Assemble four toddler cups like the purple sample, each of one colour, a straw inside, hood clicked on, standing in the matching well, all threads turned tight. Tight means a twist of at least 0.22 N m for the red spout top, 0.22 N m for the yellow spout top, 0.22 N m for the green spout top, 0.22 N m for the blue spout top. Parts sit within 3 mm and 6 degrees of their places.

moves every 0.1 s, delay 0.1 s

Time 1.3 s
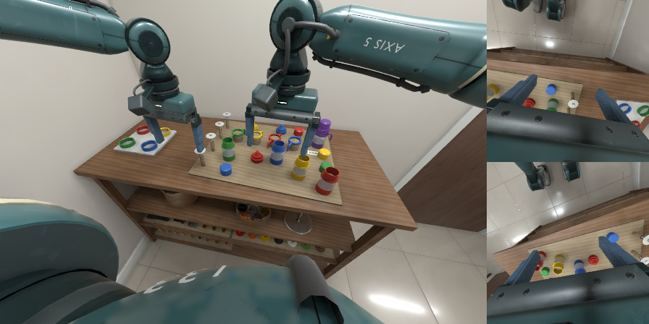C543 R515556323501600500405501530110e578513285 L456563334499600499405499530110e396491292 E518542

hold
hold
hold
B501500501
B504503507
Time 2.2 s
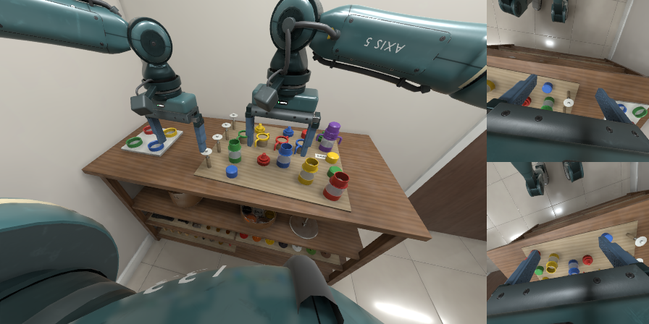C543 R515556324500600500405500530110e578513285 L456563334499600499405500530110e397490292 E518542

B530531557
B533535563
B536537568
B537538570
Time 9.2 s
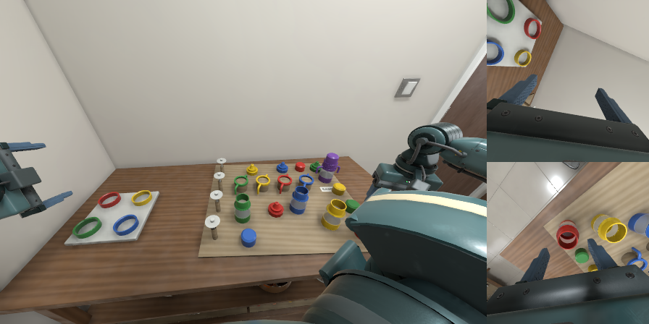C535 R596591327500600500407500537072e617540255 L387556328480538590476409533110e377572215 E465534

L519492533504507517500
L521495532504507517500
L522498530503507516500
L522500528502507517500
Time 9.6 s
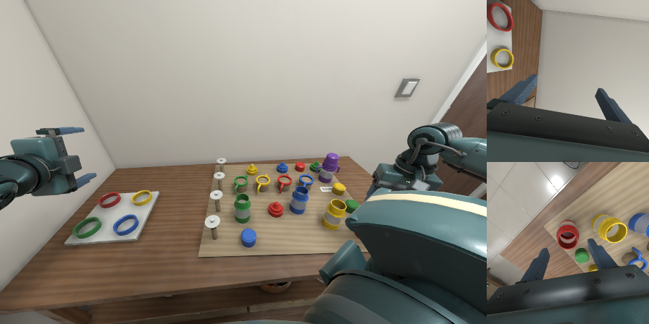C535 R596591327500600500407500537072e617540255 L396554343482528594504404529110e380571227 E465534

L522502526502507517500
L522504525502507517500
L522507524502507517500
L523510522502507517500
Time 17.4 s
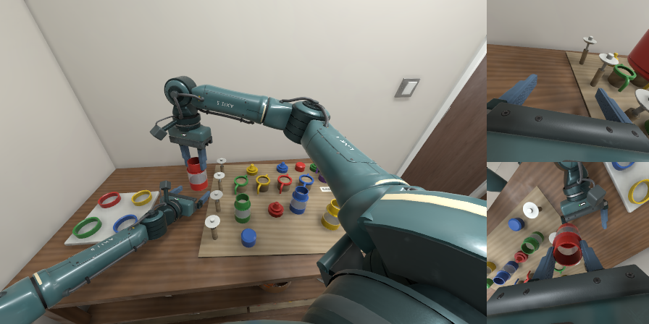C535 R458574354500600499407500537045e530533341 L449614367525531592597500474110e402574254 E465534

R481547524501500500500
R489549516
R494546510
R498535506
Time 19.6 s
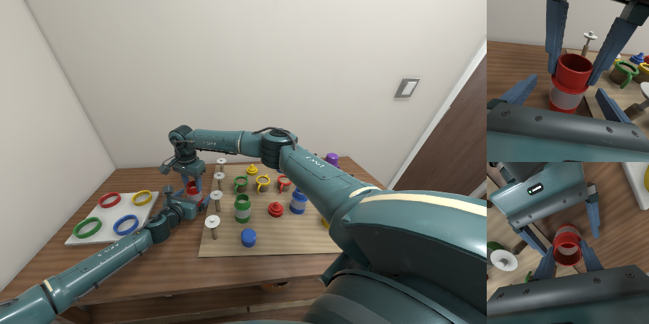C535 R448608366500600500407500537045e518548338 L450618367524530592597500475110e404579253 E465534

hold
hold
hold
hold
R501500500500500500537 L500500500500500500460
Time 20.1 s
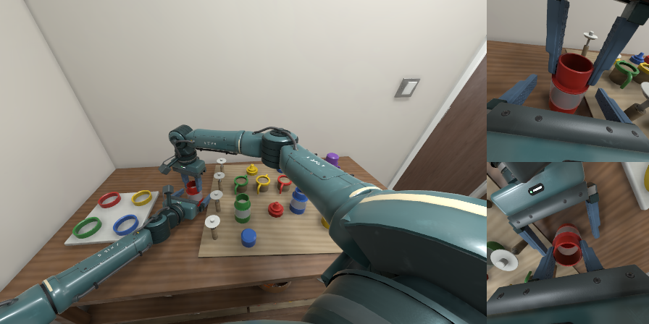C535 R449608365500600500407500537045e518548338 L450618367524530592597500475110e404579253 E465534

L500500500500500500460
R500499500 L500500500500500500460
L500500500500500500460
R500499500 L500500500500500500460
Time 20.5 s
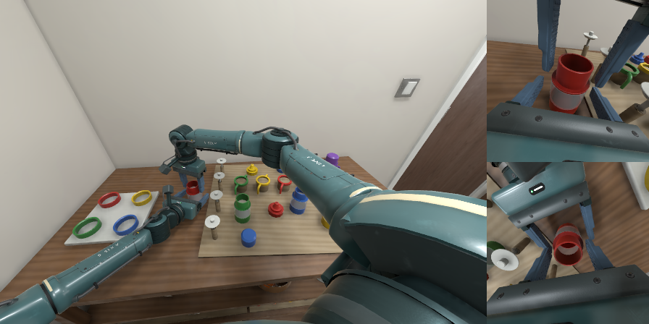C535 R449608365500600500407500537069e519548338 L450618367524530592597500475082e404579253 E465534

L500500500500500500460
R500498500 L500500500500500500460
R501492501 L500500500500500500460
R504484501 L500500500500500500490
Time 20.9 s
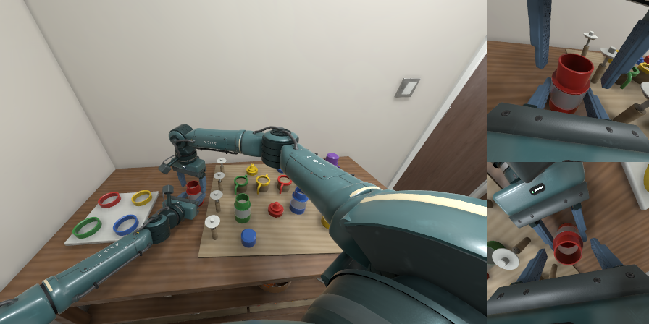C535 R449607365500600500407500537082e519548338 L450618367524530592597500475056e404579253 E465534

R516475503 L500500500500500500490
R528470506 L500500500500500500490
R539475509
R546484510
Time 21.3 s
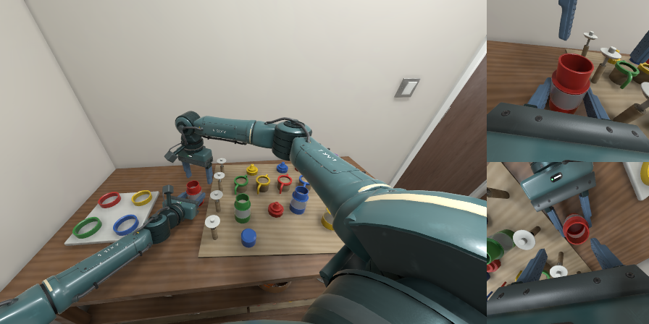C535 R457596367499600500407499537082e526543340 L450618367524530592597500475056e404579253 E465534

R549494510
R549498510
R550502510
R549504510
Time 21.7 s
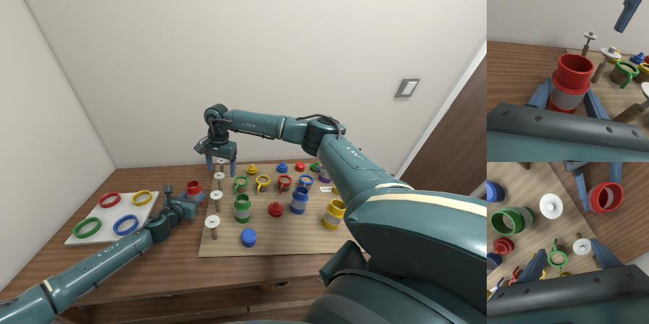C535 R479593372499600500407499537082e545542341 L450618367524530592597500475056e404579253 E465534

R549506510
R549507511
R549508511
R549508510
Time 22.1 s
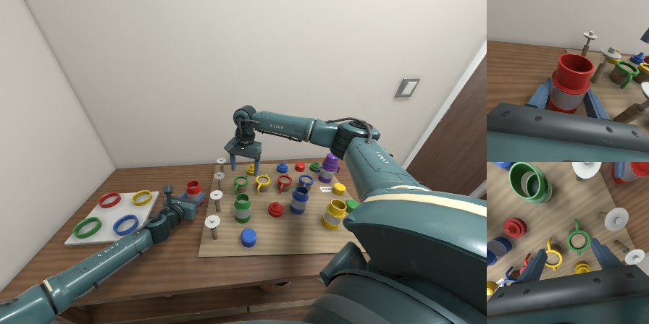C535 R500596376499600500407499537082e563543338 L450618367524530592597500475056e404579253 E465534

R549509510
R548510510
R548512510
R548513510
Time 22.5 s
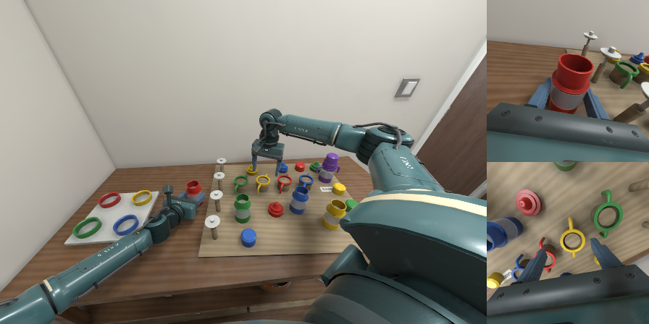C535 R522600380499600500407500537082e577544332 L450618367524530592597500475056e404579253 E465534

R544515509
R539516508
R526515506
R514512503
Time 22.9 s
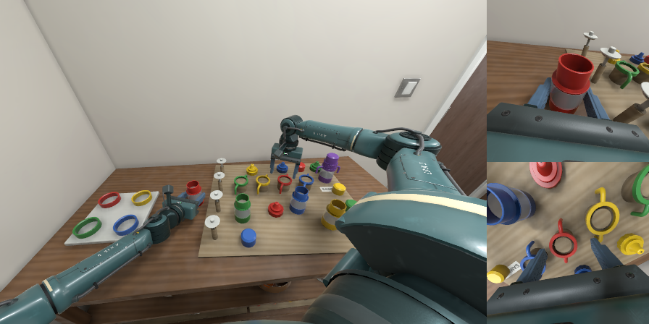C535 R540607384500600500407500537082e586545326 L450618367524530592597500475056e404579253 E465534

R504507501
R501502500
hold
hold
R499506500
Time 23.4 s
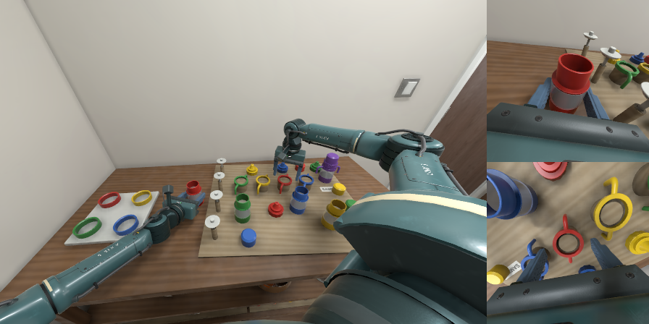C535 R542609384500600500407500537082e587545326 L450618367524530592597500475056e404579253 E465534

R499513500
R500515500
R500512500
hold
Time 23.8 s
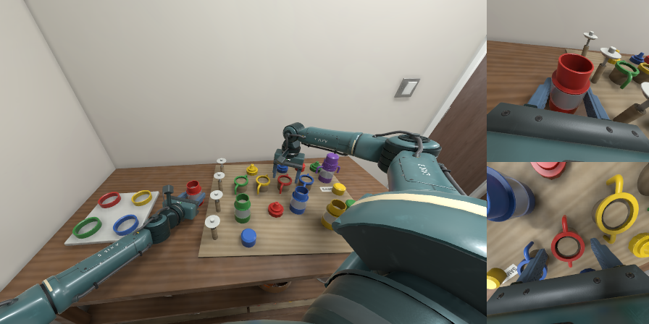C535 R542613384500600500407500537082e587546326 L450618367524530592597500475056e404579253 E465534

hold
R500500500
hold
R500500500500500500460
R500500500500500500460
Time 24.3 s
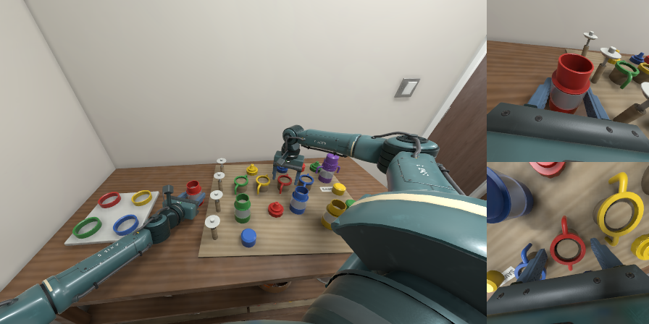C535 R542615384500600500407500537082e587547326 L450618367524530592597500475056e404579253 E465534

R500500500500500500460
R500500500500500500460
R500500500500500500460
R500500500500500500490
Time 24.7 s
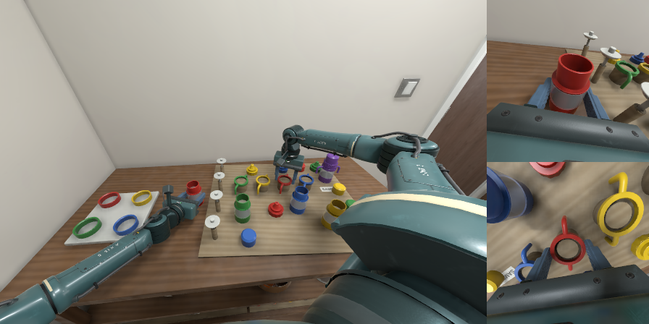C535 R542615384500600500407500537061e587547326 L450618367524530592597500475056e404579253 E465534

R500498500500500500490
R500490500500500499490
R498480499e501492500
R487468497500499500500
R475462495500498500500
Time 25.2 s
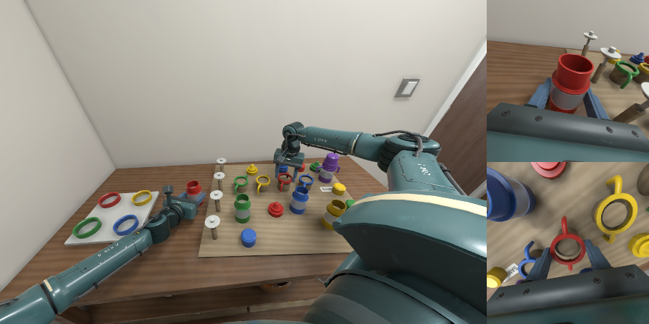C535 R541611384500600500407500537061e587545326 L450618367524530592597500475056e404579253 E465534

R462465492500498500500
R455472491500498500500
R450478490499497500500
R449482489499497500500
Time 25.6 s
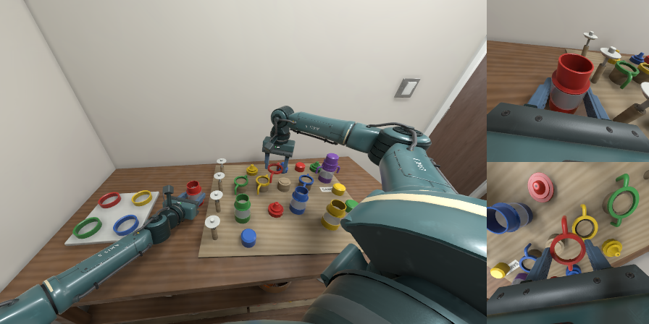C535 R526596381500600500406500534061e581543330 L450618367524530592597500475056e404579253 E465534

R447485489500497500500
R447487489500497500500e466494515
R446488489500497501500e461493513
R447490489500497501500e461495511
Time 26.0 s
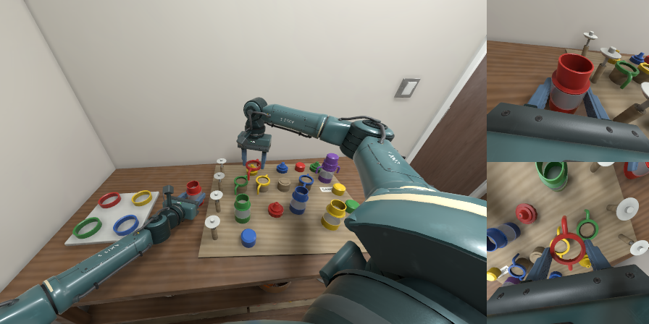C535 R504589377501600500405501530061e566541337 L450618367524530592597500475056e404579253 E465534

R446492488500497500500e457495509
R446494488500497500500
R446497488500497500500
R446500489500497501500
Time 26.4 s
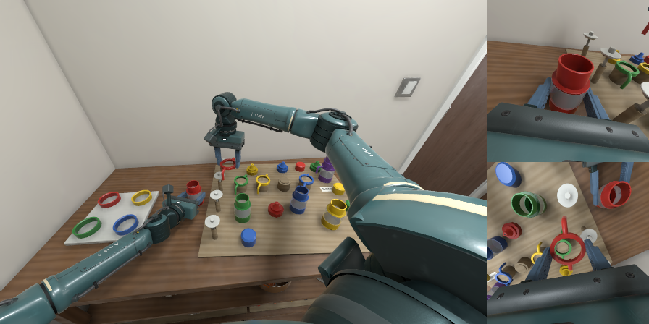C535 R480585372501600500403501525061e548538341 L450617367524530592597500475056e404578253 E465534

R447507489500497501500
R450514489500497500500
R459524491
R469531494501499501500
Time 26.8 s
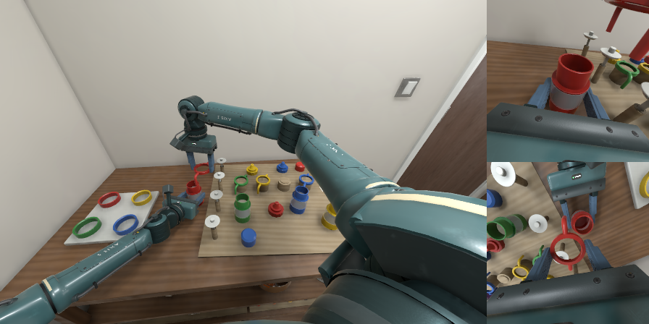C535 R457588367501600499402501521061e526539340 L450617367524530592597500475056e404578253 E465534

R483528497501499501500
R494519499
R500510500
hold
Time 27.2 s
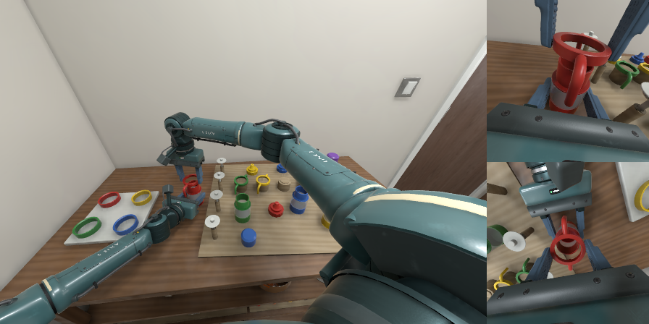C535 R449599365500600500402500520061e518544338 L450617367524530592597500475056e404578253 E465534

hold
hold
R500500501
R500502501
R500504501
